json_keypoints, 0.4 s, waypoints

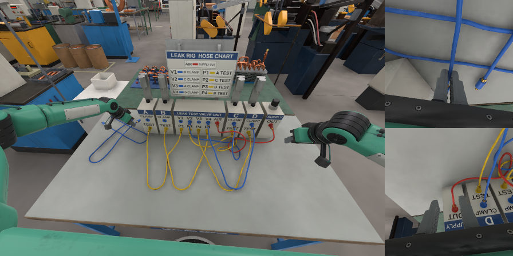R 532 -379 1014, 50 0 -86, -1 100 0, 34. L 735 414 860, 33 -18 -93, 47 88 -1, 5. Base. Camera 137 5 1461, 70 5 -71, 7 -100 0
{"right": {"points": [471.9, -379.0, 1117.3, 532.6, -405.5, 1013.6, 532.2, -351.7, 1013.6]}, "left": {"points": [696.1, 436.0, 971.3, 741.3, 425.2, 860.0, 729.5, 402.9, 860.2]}, "base": [0.0, 0.0, 0.000]}

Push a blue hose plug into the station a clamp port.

{"right": {"points": [471.2, -378.7, 1117.4, 532.0, -405.2, 1013.8, 531.6, -351.4, 1013.8]}, "left": {"points": [654.3, 452.7, 1018.7, 698.7, 439.3, 907.6, 689.2, 421.7, 907.7]}, "base": [-0.3, -0.2, 0.000]}
